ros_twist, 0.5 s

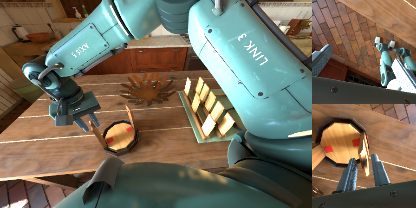R 389 113 188, 0 0 -100, -25 97 0, 26. L 341 429 378, 0 1 -100, 1 -100 -1, 110. Base. Head -21 45. Camera 105 -29 508, 66 -26 -70, -36 -93 0

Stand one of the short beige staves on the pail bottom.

right_twist: {linear: {x: 0.006, y: -0.123, z: 0.090}, angular: {x: 0.00, y: 0.00, z: -0.06}}
right_gripper: {position: 0.040}
left_twist: {linear: {x: 0.000, y: 0.000, z: 0.000}, angular: {x: 0.00, y: 0.00, z: 0.00}}
left_gripper: {position: 0.110}
cmd_vel: {linear: {x: 0.000, y: 0.000}, angular: {z: 0.000}}
head: {pan: 0.00, tilt: 0.00}
